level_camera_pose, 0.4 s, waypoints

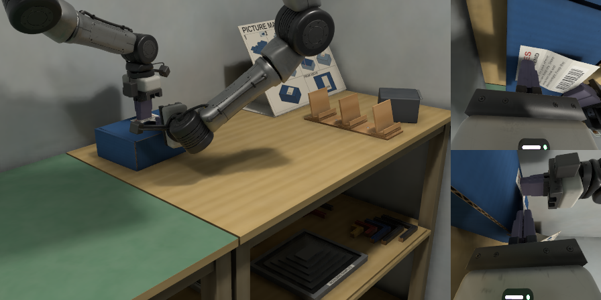R -158 391 1193, -45 13 88, -10 -99 9, 0. L -222 400 1277, 0 100 0, 76 0 -65, 0. Base. Camera 488, -1 37 93, 100 2 0
R460598548455513588490401509000 L445600569500600500576500435000 B500500500

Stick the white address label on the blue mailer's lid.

R463597547455513588490401509015 L445601569500600500576500435000
